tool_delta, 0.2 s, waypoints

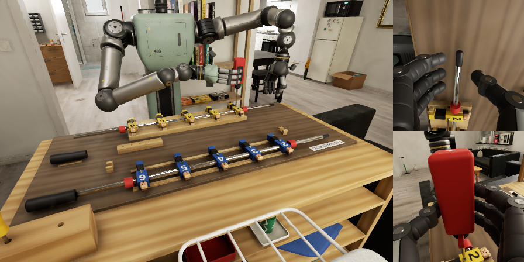R 173 216 922, 100 7 5, 5 2 -100, 35, tips 0 -28 144, 23 24 146, 0 25 146, -23 25 146. L 371 314 975, -7 100 -2, 33 0 -95, 34, tips 0 27 145, 23 -25 146, 0 -25 147, -23 -25 146. Base. Camera 424, -1 47 88, 100 2 0

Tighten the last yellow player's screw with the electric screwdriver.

R491500501499498501485t500539482i500477491m500476491r500475492 L500501500500500500501t500500500i500499500m500499500r500499500 B500500500
